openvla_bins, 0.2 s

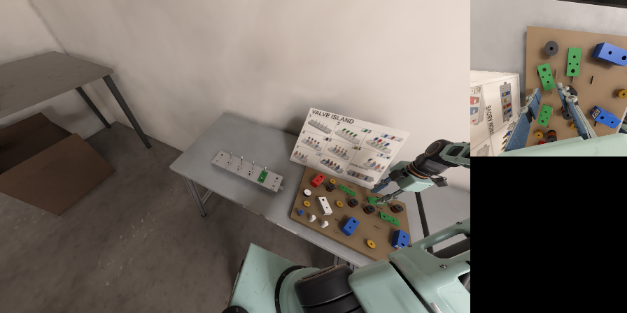R 630 169 686, -3 64 77, -14 76 -64, 41. Base. Head 24 50. Camera 695, 0 -64 -77

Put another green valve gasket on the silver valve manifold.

127 138 140 128 128 128 76 128 128 128 128 128
